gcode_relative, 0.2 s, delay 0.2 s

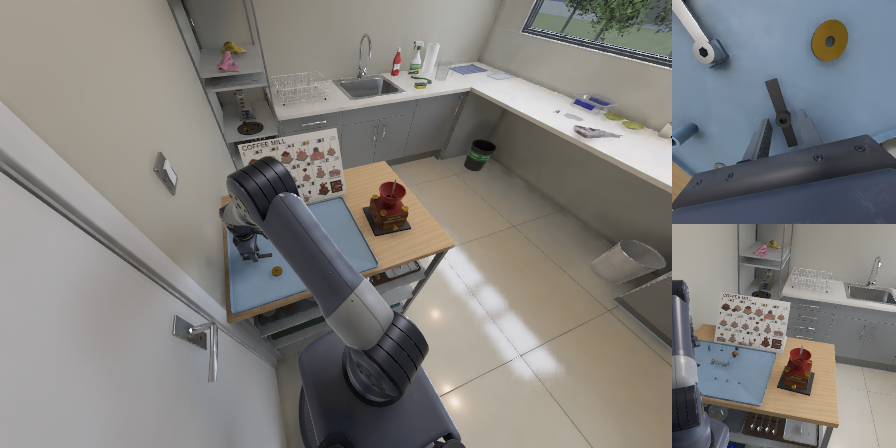R 551 233 27, -1 -1 -100, -97 22 0, 38. Base. Camera 13 126 747, 60 -24 -76, -38 -93 0

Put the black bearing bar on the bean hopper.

G91 G1 X0.1 Y0.0 Z-0.4 A0.2 B0.0 C0.0 S37.7
